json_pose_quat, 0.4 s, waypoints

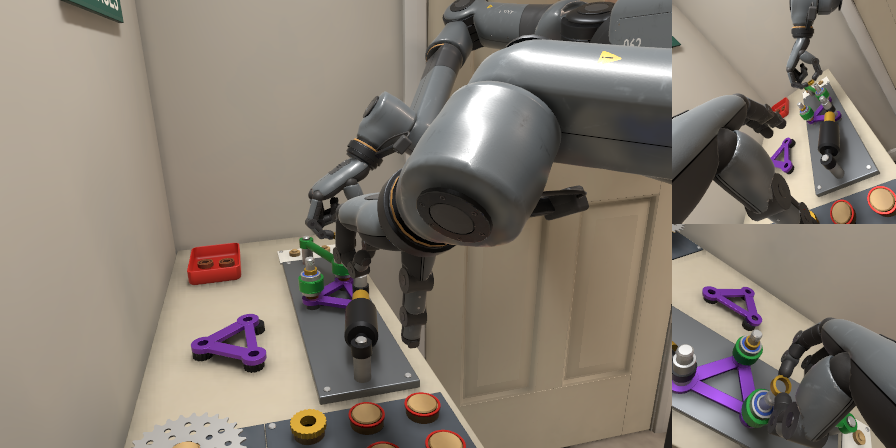R 522 -215 106, 0 12 -99, 100 9 1, 7, tips 17 29 108, 25 61 109, 6 44 67, -13 42 59. L 517 149 183, 8 -32 -94, -25 91 -33, 96, tips 17 13 122, 29 -106 123, 6 -108 124, -13 -40 67. Base. Camera 602 583 395, -9 -95 -31, -99 12 -5
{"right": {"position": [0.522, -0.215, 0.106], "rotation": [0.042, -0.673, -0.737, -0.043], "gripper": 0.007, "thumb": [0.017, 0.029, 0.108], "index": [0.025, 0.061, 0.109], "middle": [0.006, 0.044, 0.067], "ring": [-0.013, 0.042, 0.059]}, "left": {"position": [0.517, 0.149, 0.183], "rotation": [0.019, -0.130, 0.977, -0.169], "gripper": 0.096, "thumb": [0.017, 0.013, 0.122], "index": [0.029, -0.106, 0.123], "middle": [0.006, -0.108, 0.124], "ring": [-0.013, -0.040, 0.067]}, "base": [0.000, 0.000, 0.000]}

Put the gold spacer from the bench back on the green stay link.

{"right": {"position": [0.515, -0.216, 0.104], "rotation": [0.046, -0.673, -0.737, -0.041], "gripper": 0.004, "thumb": [0.017, 0.031, 0.107], "index": [0.025, 0.059, 0.108], "middle": [0.006, 0.044, 0.066]}, "left": {"rotation": [0.019, -0.131, 0.977, -0.168], "index": [0.029, -0.106, 0.124], "middle": [0.006, -0.107, 0.124], "ring": [-0.013, -0.040, 0.066]}}
